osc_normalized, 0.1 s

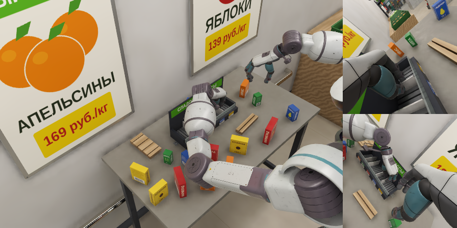R 620 -331 263, 0 0 -100, 88 47 0, 55, tips 21 21 153, 34 96 155, 9 96 154. L 765 -191 67, 17 -11 -98, -6 99 -12, 3, tips 21 -46 153, 34 -68 155, 10 -70 155. Base. Camera -105 829 1338, 55 -44 -70, -66 -75 -5

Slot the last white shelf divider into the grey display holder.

[0.001, 0.028, 0.031, 0.000, 0.000, 0.000, 0.06, 0.000, 0.000, 0.000, 0.000, 0.000, 0.000, 0.000, 0.000, 0.000, -0.022, 0.096, 0.078, 0.006, 0.012, 0.042, 0.64, 0.001, 0.029, 0.000, -0.006, -0.003, -0.007, -0.006, -0.017, 0.000, 0.000, 0.000, 0.000]
